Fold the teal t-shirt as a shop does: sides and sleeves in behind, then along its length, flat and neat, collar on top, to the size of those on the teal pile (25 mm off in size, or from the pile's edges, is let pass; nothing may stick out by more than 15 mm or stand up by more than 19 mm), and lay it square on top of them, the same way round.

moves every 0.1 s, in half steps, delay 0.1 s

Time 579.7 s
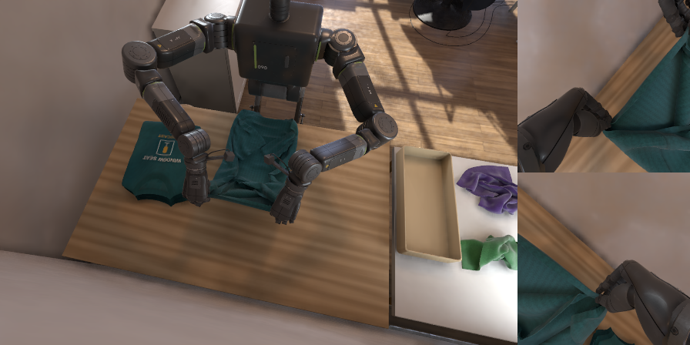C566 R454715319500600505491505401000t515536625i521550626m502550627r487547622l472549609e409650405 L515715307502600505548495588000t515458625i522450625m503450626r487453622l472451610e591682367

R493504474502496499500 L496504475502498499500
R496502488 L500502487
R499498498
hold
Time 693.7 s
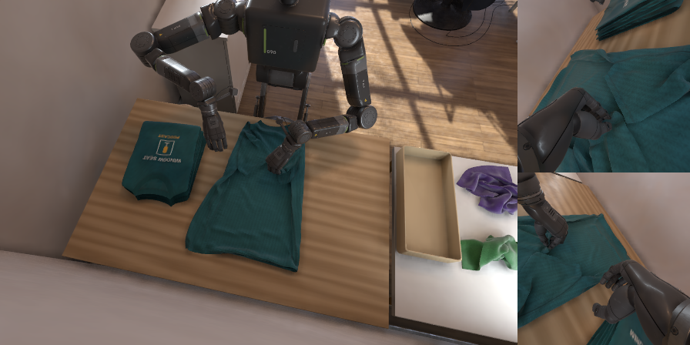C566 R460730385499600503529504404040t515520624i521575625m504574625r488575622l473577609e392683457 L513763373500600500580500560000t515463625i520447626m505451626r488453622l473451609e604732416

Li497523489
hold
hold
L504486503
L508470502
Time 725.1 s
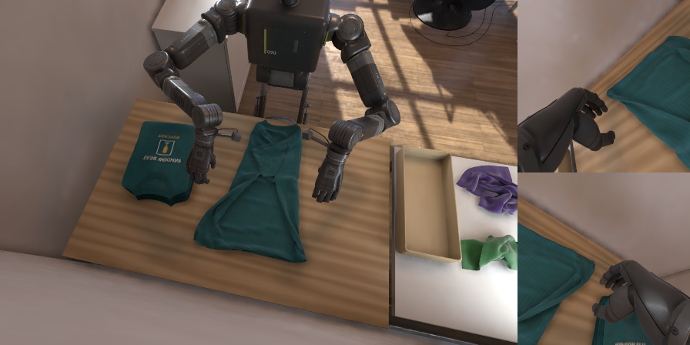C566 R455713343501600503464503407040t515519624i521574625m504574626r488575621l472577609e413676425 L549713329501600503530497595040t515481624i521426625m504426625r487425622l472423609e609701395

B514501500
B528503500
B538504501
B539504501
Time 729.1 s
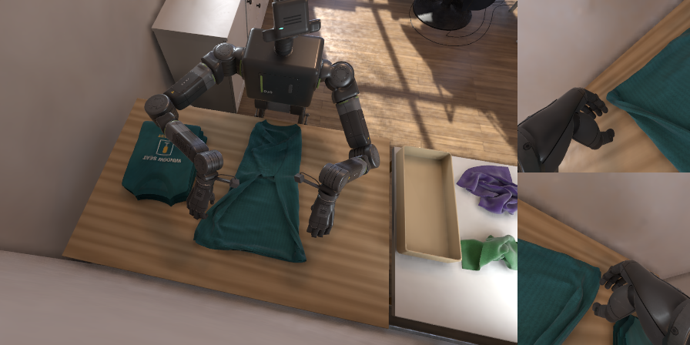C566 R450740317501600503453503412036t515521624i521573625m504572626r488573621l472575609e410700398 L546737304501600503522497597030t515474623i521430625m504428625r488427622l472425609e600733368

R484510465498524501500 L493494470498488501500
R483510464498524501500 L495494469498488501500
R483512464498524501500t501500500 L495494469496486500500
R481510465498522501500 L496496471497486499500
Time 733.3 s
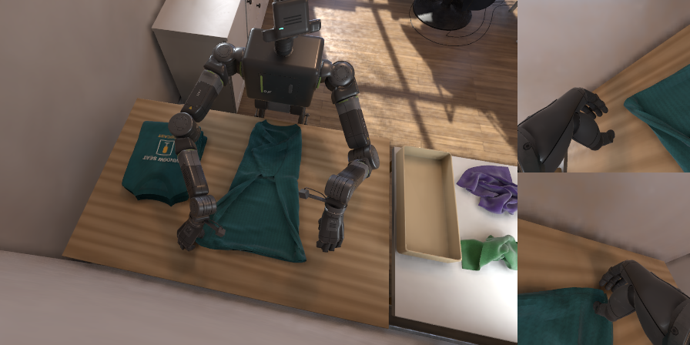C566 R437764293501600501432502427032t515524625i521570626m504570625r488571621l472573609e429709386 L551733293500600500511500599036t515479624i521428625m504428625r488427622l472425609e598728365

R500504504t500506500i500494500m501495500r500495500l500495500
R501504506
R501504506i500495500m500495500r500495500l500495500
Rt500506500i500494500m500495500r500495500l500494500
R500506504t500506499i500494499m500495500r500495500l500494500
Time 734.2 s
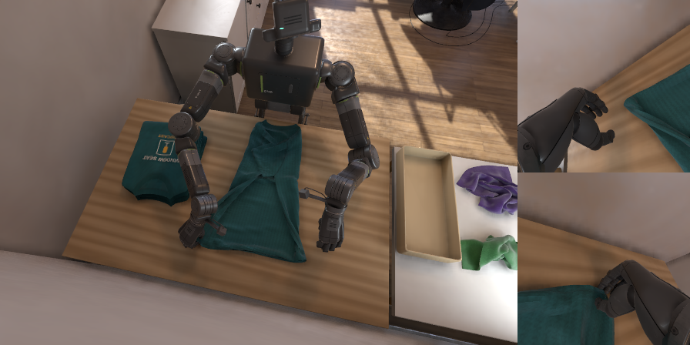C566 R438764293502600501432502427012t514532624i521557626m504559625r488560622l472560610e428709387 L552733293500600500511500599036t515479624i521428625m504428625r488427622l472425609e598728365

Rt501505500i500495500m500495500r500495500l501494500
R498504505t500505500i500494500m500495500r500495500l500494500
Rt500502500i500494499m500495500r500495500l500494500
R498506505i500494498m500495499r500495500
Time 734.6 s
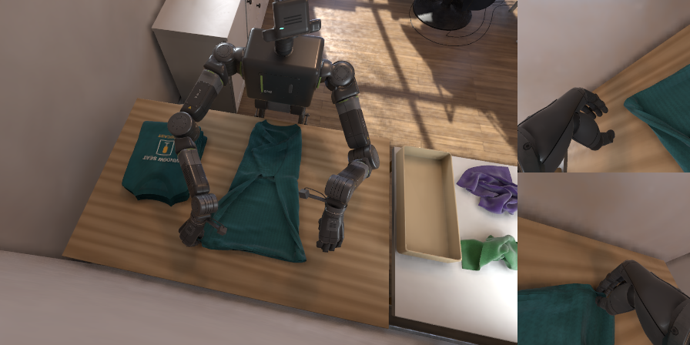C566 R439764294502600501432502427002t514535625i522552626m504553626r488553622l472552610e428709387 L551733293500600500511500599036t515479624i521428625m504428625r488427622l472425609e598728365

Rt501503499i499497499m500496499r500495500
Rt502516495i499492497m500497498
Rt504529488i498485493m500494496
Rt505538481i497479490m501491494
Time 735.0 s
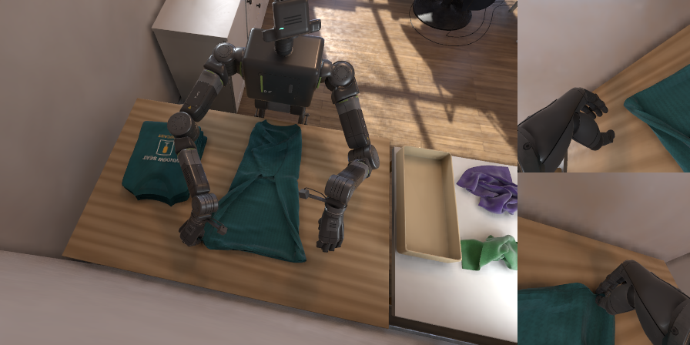C566 R439764294501600501432502427000t514535625i521550626m504550626r488548622l472549610e428709387 L551733293500600500511500599036t515479624i521428625m504428625r488427622l472425609e598728365

hold
Ri499478489
hold
Rm499490495
Rt506536481
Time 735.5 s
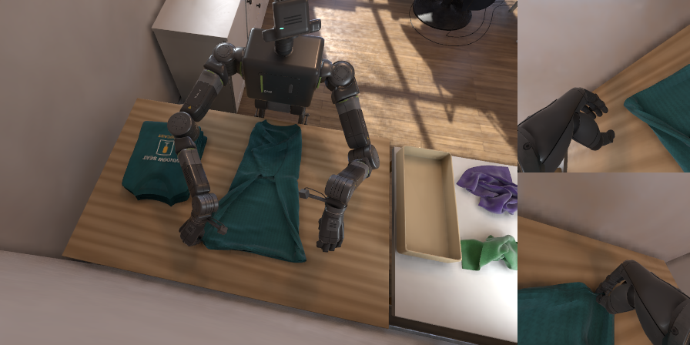C566 R439764294501600501432502427000t514538624i522550626m506551625r488547622l472549610e428709387 L551733293500600500511500599036t515479624i521428625m504428625r488427622l472425609e598728365

R496502502
R496494502 L499496503500502500500
R497482499498500501500 L502494504500504500500
R500470496498498501500 L506492506498504501500
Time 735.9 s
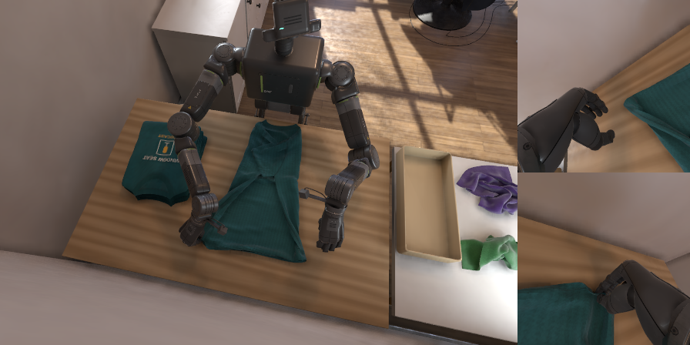C566 R439764294501600502432502427000t514538624i522550626m504551625r488547622l472549610e428709387 L551733293500600500512500599036t515479624i521428625m504428625r488427622l472425609e598728365

R502462495498496501500 L506492508498504501500
R503460494498494501500 L507492510500506500500
R505458493498494501500 L508492507500508500500
R511460492496492502500 L508490507500508500500
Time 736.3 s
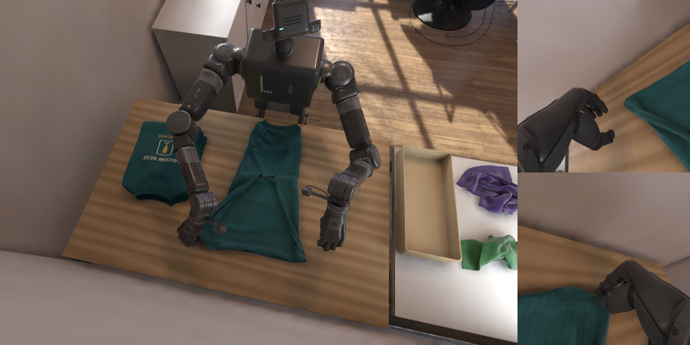C566 R439757292500600500434501425000t514539624i522550626m504551625r488547622l472549610e428706386 L553732294500600500515500599036t515479624i521428625m504428625r488427622l472425609e599728366

R515460490496490502500 L506492508500506500500
R520460487496490502500 L506490508500506500500
R525460487496490502500 L509490509500508500500
R529462487496490502500 L509490509500508500500
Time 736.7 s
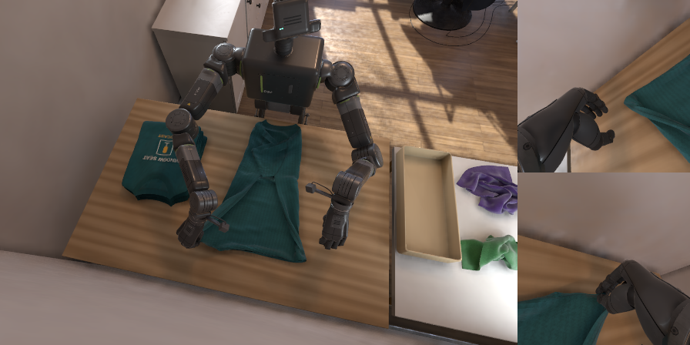C566 R442749290499600498439498421000t514539624i522550626m504551625r488547622l472549610e429702385 L554730295500600500520500598036t515479624i521428625m504428625r488427622l472425609e601728366

R528468490498490501500 L508492507500506500500
R530472489498492501500 L506492506500506500500
R528474490498492501500 L506492506500506500500
R528478492498492501500 L506492506
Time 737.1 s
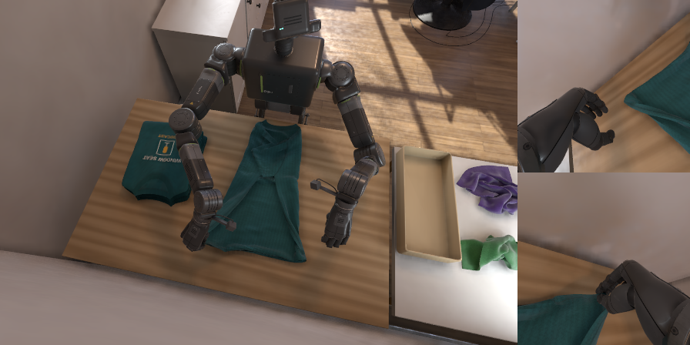C566 R448742286498600497445496417000t514539624i522550626m504551625r488547622l472549610e433698383 L556729296500600500526500597036t515479624i521428625m504428625r488427622l472425609e603727367

R521484493498494501500 L504494507500504500500
R512490496
hold
R499498503
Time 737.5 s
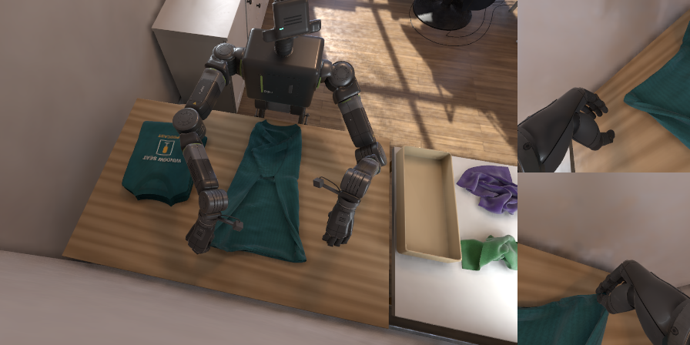C566 R453739284498600496448495415000t514539624i522550626m504551625r488547622l472549610e437697382 L557728297500600500528500596036t515479624i521428625m504428625r488427622l472425609e604727367

hold
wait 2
R496498505
hold
hold
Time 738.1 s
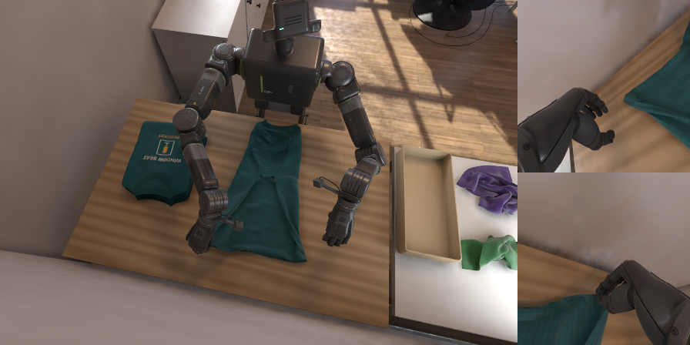C566 R453739284498600496448495415000t514539624i522550626m504551625r488547622l472549610e437697382 L557728297500600500528500596036t515479624i521428625m504428625r488427622l472425609e604727367

R499496503
hold
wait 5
R512492498498496501500
R526486493498490501500
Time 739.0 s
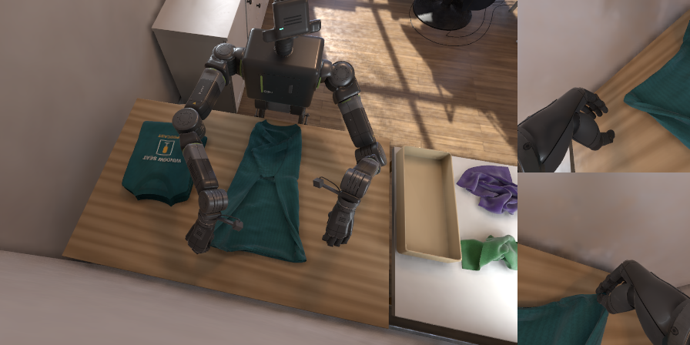C566 R453739284498600495448495414000t514539624i522550626m504551625r488547622l472549610e437697382 L557728297500600500528500596036t515479624i521428625m504428625r488427622l472425609e604727367

R536484490496486502500
R540488490496484502500
R546492489496482502500
R549494490496482502500
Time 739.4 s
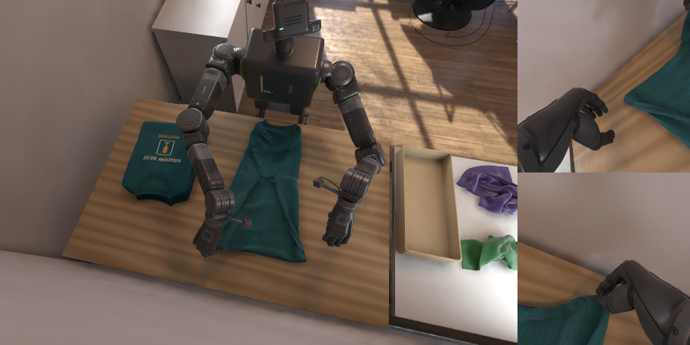C566 R461737281497600493458492410000t514539624i522550626m504551625r488547622l472549610e440696381 L557728297500600500528500596036t515479624i521428625m504428625r488427622l472425609e604727367

R552504491498482501500
R553516490498482501500
R555530489497482499500
R552538491497484499500
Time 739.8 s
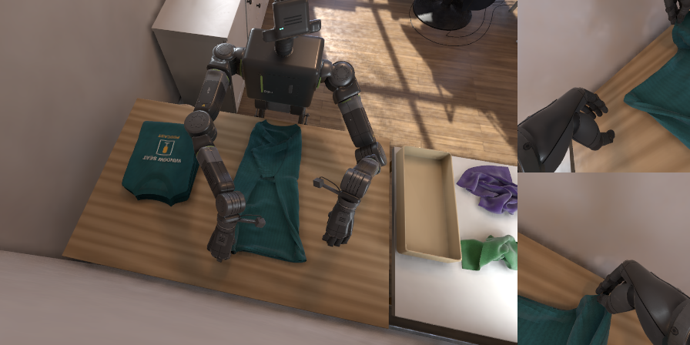C566 R473739278497600491471491405000t514539624i522550626m504551625r488547622l472549610e447696379 L557728297500600500528500596036t515479624i521428625m504428625r488427622l472425609e604727367

R548542493497484499500
R543542495498486501500
R538542496498490501500t506535482
R533542498499492498500
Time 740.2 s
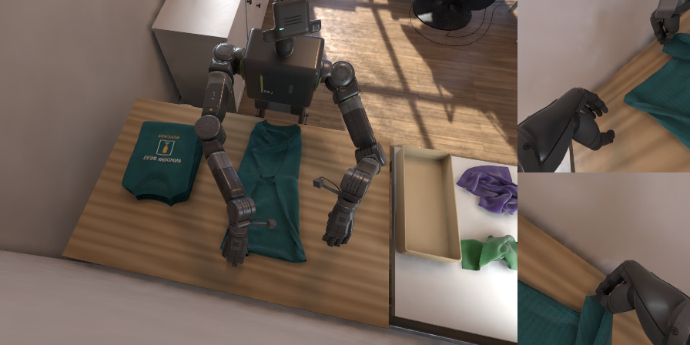C566 R483748276498599490482490402000t513539624i522550626m504551625r488547622l472549610e455701378 L557728297500600500528500596036t515479624i521428625m504428625r488427622l472425609e604727367

R530542500499494498500
R523540501500494500500
R518532500
R514526501500496500500
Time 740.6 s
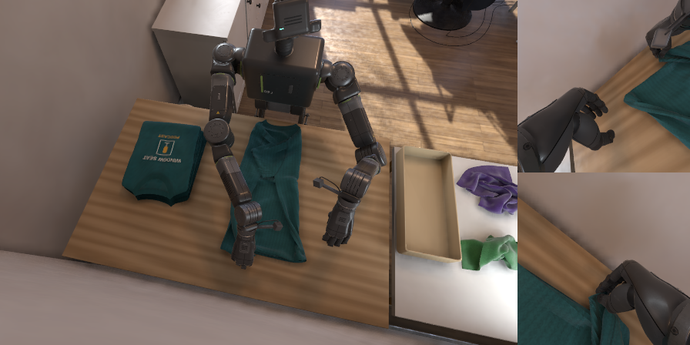C566 R490759275499599490486490401000t514539624i522550626m504551625r488547622l472549610e464707378 L557728297500600500528500596036t515479624i521428625m504428625r488427622l472425609e604727367

R506516503
R500504504
hold
hold
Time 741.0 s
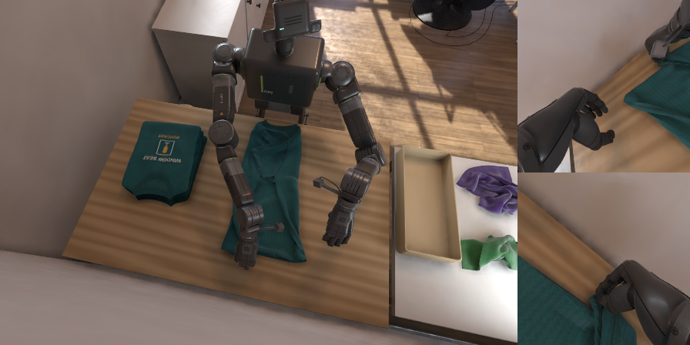C566 R491761275499600490488490401000t514539624i522550626m504551625r488547622l472549610e466708378 L557728297500600500528500596036t515479624i521428625m504428625r488427622l472425609e604727367

hold
hold
hold
R498496505
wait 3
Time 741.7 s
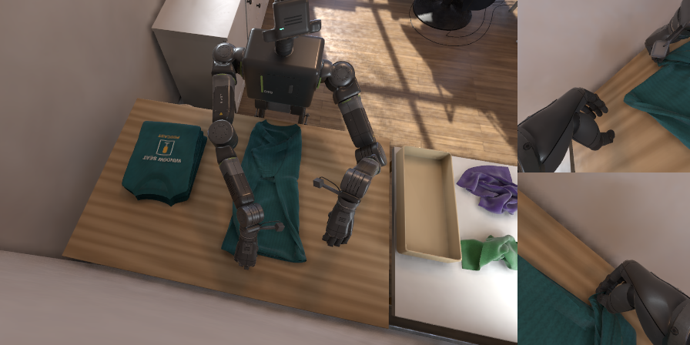C566 R491761275499600490487490401000t514539624i522550626m504551625r488547622l472549610e465708378 L557728297500600500528500596036t515479624i521428625m504428625r488427622l472425609e604727367

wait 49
Rt505529486i497483492m500493496r500502500l499503500
R500500504t503510495i499499498m500505499r500507500l498510501
Rt502489500i500516500m500517500r499518501l499521500
R502502504t501482501i499519501r500519500l500522500
Rt501478502i498519499m500515500l502514499
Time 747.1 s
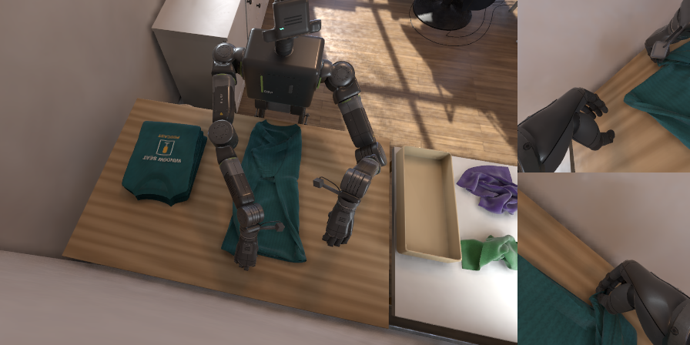C566 R491761275499600490487490401000t514540622i522554625m504557625r487555622l471559610e465708378 L557728297500600500528500596036t515479624i521428625m504428625r488427622l472425609e604727367

R502500504t500488501i499510500r500509499l502506499
Rt500497500m500504500r500505500
R501498502i501500500l500501500
Ri500499500
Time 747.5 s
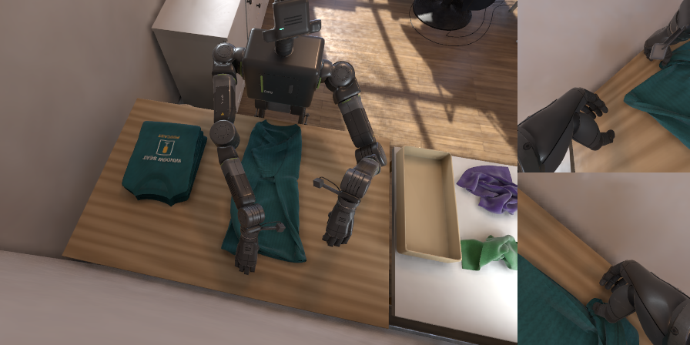C566 R492762275499600490487490401036t515521624i521572626m504572625r487571621l473573609e467708378 L557728297500600500528500596036t515479624i521428625m504428625r488427622l472425609e604727367

R500496500
hold
R501496502
hold
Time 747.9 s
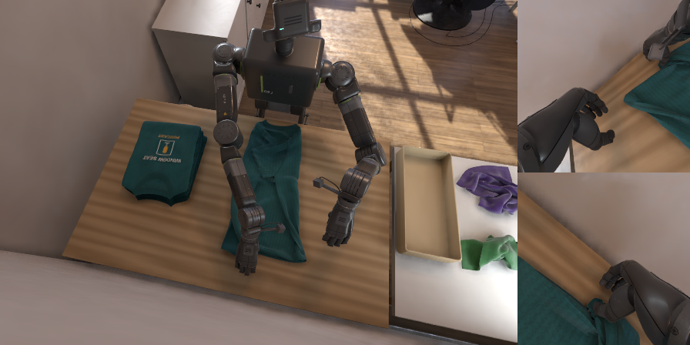C566 R492762274499600490488490401035t515522624i521571625m504572625r487572622l472574609e470708378 L557728297500600500528500596036t515479624i521428625m504428625r488427622l472425609e604727367

hold
hold
hold
R498478505 L494498501
R498460505 L490500498500502500500
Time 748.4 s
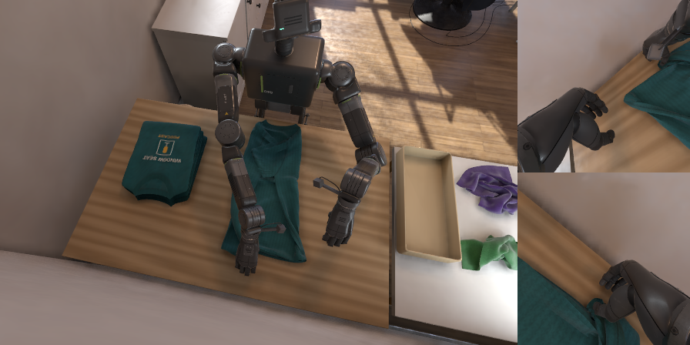C566 R492762274499600490487490401035t515522624i521571625m504572625r487572622l472574609e471707378 L557728297500600500528500596036t515479624i521428625m504428625r488427622l472425609e604727367

R496446505 L485500497500504500500
R494446506 L483500498500504500500
R497450506 L481500499499506498500
R495456507502500499500 L481500499499506498500
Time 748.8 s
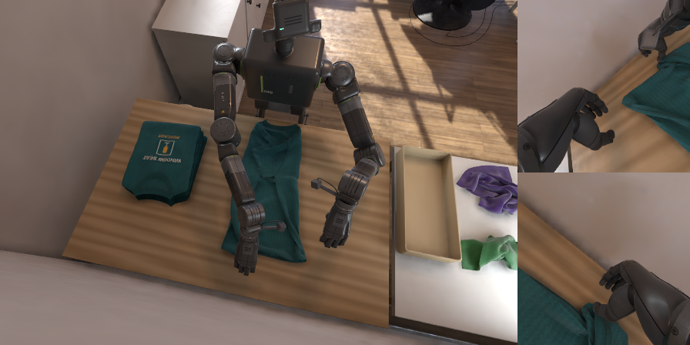C566 R492752274499599490487490401035t515522624i521571625m504572625r487572622l472574609e467703377 L555729296500600500530500595036t515479624i521428625m504428625r488427622l472425609e602727366

R489458510504502498500 L479500500500504500500
R483458516506502499500 L478500501
R475460525506500499500 L476500501500502500500
R467462531506500499500 L473500501502502499500
